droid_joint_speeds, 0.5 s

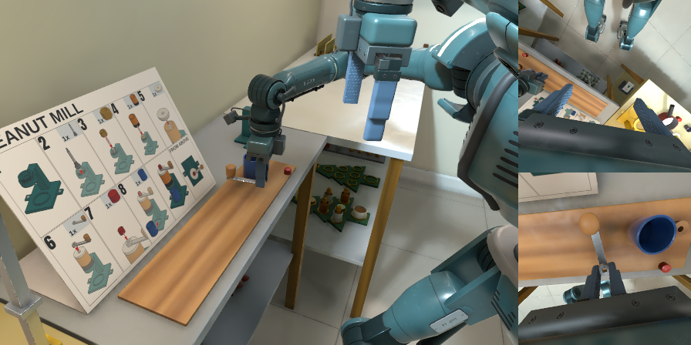R joints 68 60 -77 108 -103 87 61, 429 -287 52, 0 0 -100, -26 -97 0, 16. L joints 122 16 -84 103 -56 96 -89, 318 -3 340, 0 0 -100, -1 100 0, 110. Torso joints 347. Base. Camera 460 464 523, -3 -86 -52, -100 0 5

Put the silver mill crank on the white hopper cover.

[0.17, 0.25, 0.20, -0.03, 0.24, 0.25, 0.44, 1.00, 0.00, 0.00, 0.00, 0.00, 0.00, 0.00, 0.00, 0.00, 0.000, 0.000, 0.000, 0.000]
